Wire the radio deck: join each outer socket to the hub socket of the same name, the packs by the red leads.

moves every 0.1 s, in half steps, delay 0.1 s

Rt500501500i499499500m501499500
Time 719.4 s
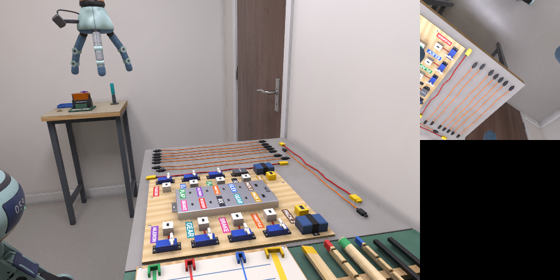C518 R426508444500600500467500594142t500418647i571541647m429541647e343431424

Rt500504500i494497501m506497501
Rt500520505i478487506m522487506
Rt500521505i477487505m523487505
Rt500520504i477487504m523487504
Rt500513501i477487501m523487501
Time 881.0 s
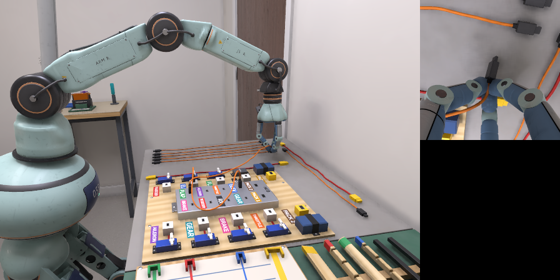C518 R548577473501600493598498481000t500491647i503502647m490505648e468487461

hold
hold
Ri509506501
hold
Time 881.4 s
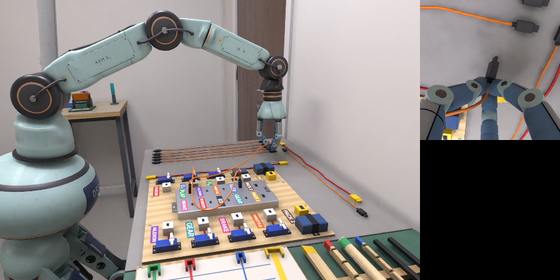C518 R548576473501600492598498481000t500491647i504502647m490505648e467487461

Ri510505500
Rt500501500i509504499
hold
Ri504502500
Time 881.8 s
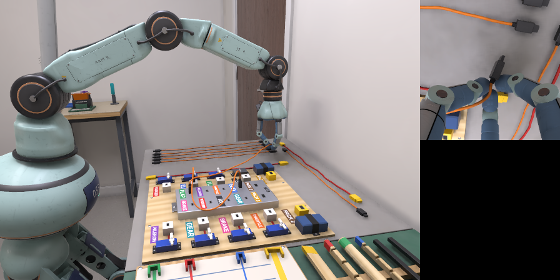C518 R548576473501600492598498481006t500492647i514508647m492505647e467487461

hold
hold
hold
hold
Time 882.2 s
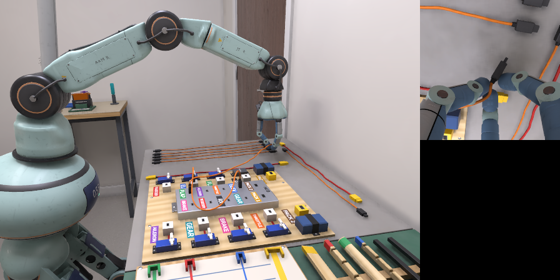C518 R548576473501600492598498481008t500492647i516509647m492505647e467487461

hold
hold
hold
hold
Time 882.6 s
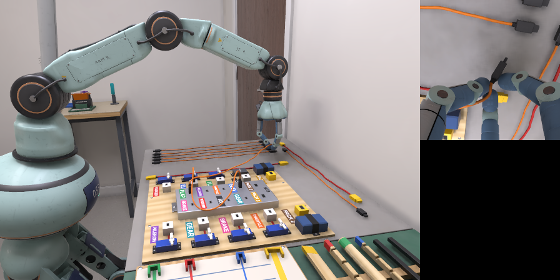C518 R548576473501600492598498481008t500492647i516509647m492505647e467487461

R501500498520498489500
R500500496538494476500
R496500490538494474500
R497502492533496477500
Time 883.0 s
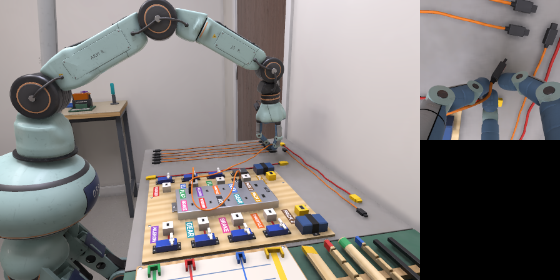C518 R549576473511599510598491483008t500492647i517509647m492505647e465480457

R498502495530496478500
R499502493528496479500
R499502491525498482500
R500504496521498485500
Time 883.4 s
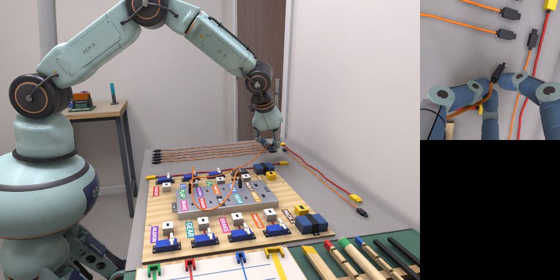C518 R549577473526591532596479483008t500492647i517509647m492505647e461472450

R499502497519496486500
R499502497518498488500
hold
R500500500503498497500
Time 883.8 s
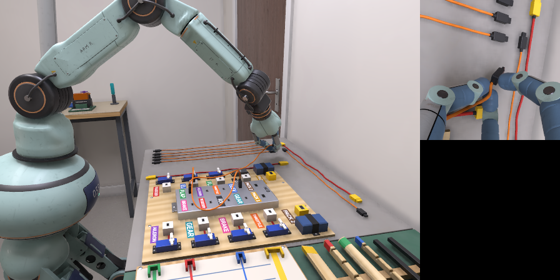C518 R549577472533583544594473480008t500492647i517509647m492505647e460471446

hold
hold
hold
Rt500504498i511506500m497501499
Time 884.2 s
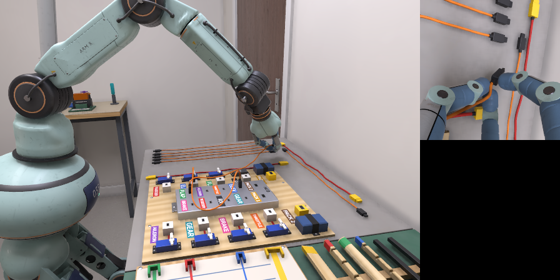C518 R549577472534583545594472481008t500492647i517509647m492505647e460471446

Ri512507500
Ri512507500
Ri509506500m499500500
hold
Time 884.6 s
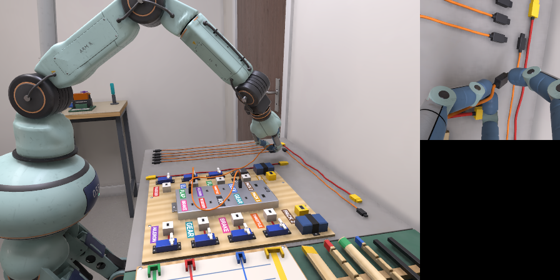C518 R549577472534583545594472481017t500495645i528516647m490506646e460471446

hold
hold
Ri501500500
hold
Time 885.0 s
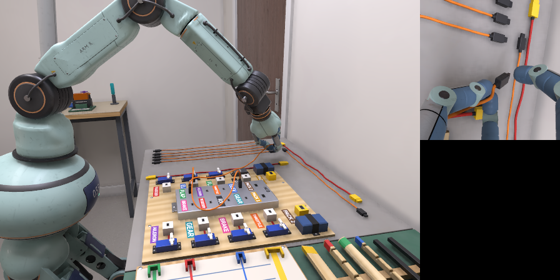C518 R549577472534583545594472481020t500495645i532519647m490506647e460471446

hold
Ri489493501
hold
Ri488493501
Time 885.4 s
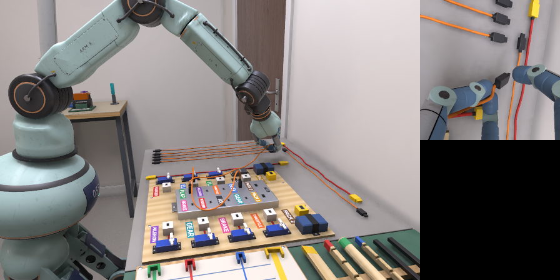C518 R549577472534583545594472481017t500495645i528516648m490506647e460471446

Ri487493499
hold
hold
Ri495497498
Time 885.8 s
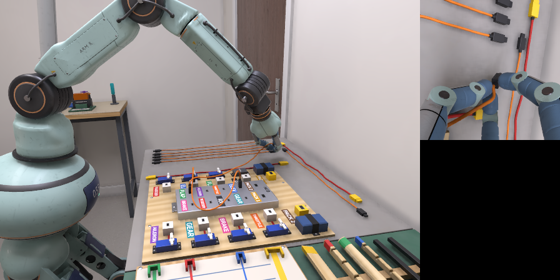C518 R549577472534583545594472481007t500495645i516509648m490506647e460471446

Rt500501499i494496497
Rt500502498i493495496
Rt500502497i493495496
Rt500503497i493495496
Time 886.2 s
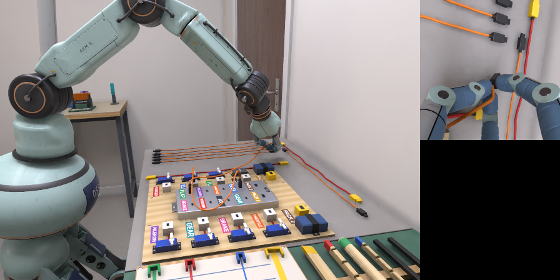C518 R549577472534583545594472481006t500495645i513508647m490506647e460471446

hold
Rt500504499i494496497
Rt500496504i493496501m503498500
Rt500493506i491495500
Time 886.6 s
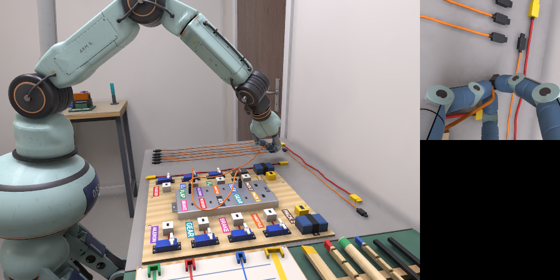C518 R549577472534583545594472481005t500495644i513507646m490506647e460471446

Rt500490507
Ri490494499
Rt500499500i493496498
Rt500505497i499499499
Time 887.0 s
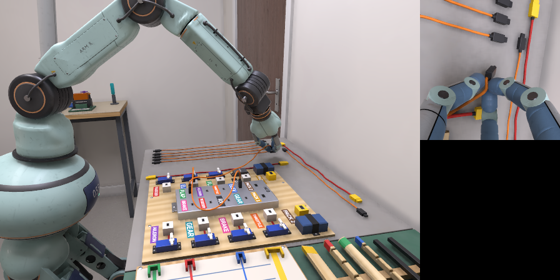C518 R549577472534583545594472481004t500485652i505503648m491504647e460471446

Rt500507496i502501499
Rt500505496i503502499
hold
hold
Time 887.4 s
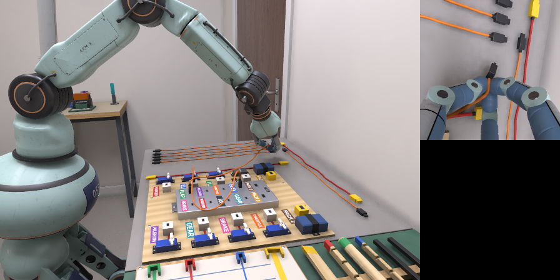C518 R549577472534583545594472481002t500490648i506504647m492504647e460471446

hold
Rt500501500
hold
Rt500503499i510506500m500501500
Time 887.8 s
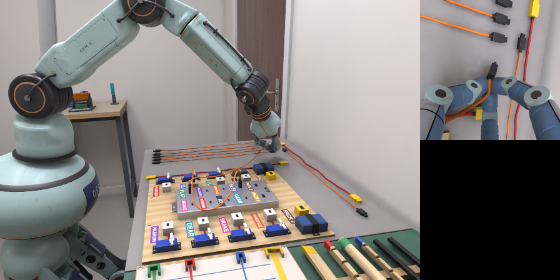C518 R549577472534583545594472481002t500491647i507504647m492504647e460471446

hold
Ri509505499
Ri511506500
Ri513507500
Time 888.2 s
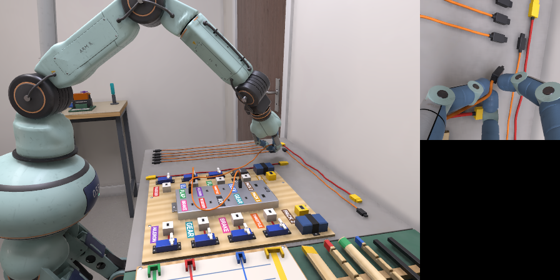C518 R549577472534583545594472481008t500493646i516509646m492505647e460471446

Ri512507501
hold
hold
hold
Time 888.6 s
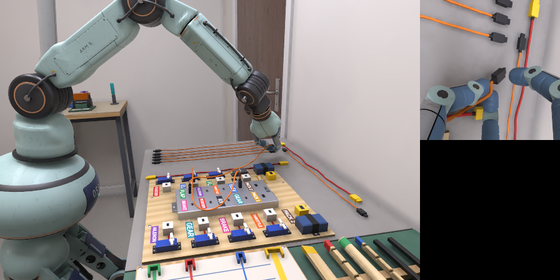C518 R549577472534583545594472481017t500493646i528516647m492505647e460471446

hold
hold
hold
R502500501500504500500
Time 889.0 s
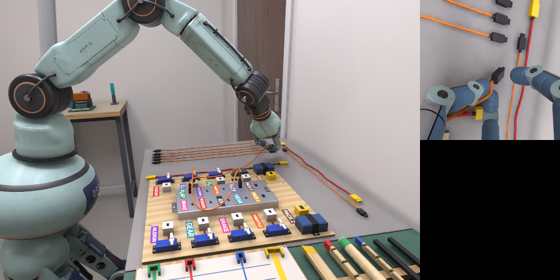C518 R549577472534583545594472481018t500493646i529517647m492505647e460471446

R504500501500508500500
R503500503500508500500
R502500505500508500500
R502500505500508500500
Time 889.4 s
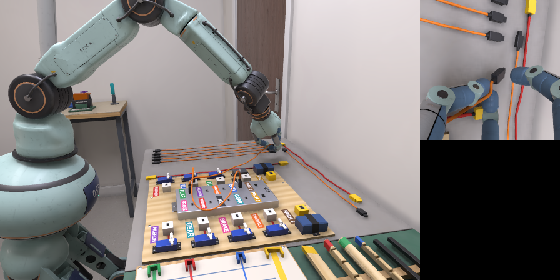C518 R550577473536583543593472476018t500493646i529517647m492505647e460471446

R501500503500506500500
R502500501500504500500
hold
hold
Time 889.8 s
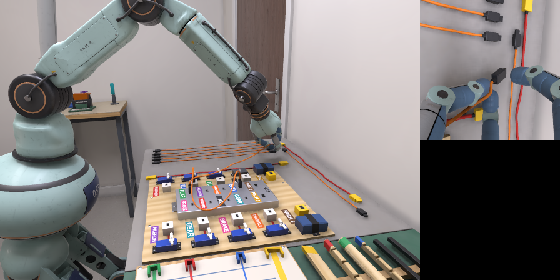C518 R550577473538583542592472473018t500493646i529517647m492505647e460470447

hold
hold
R503502503
R506502507
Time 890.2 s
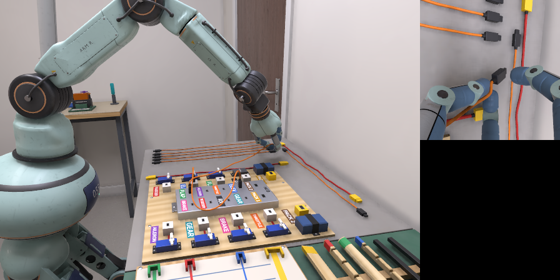C518 R550577473538583542592472473018t500493646i529517647m492505647e460470447

R504500506
hold
hold
hold
